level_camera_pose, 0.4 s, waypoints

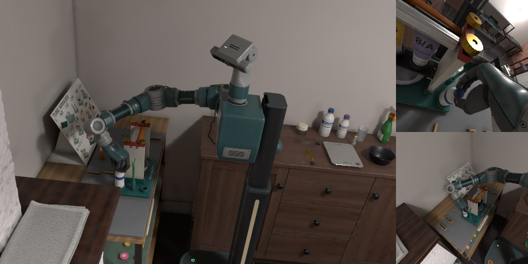R -228 1055 1364, 0 100 2, 97 1 -25, 15, tips 15 30 124, 23 60 125, 7 59 125, -10 43 56, -22 42 51. Base. Camera 1194, 5 52 85, 99 -10 0
R443764591500600502597501475015t500500500i500500500m500500500r500500500l500500500 B500500500

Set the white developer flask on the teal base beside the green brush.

R443764591500600502597500475011t500501500
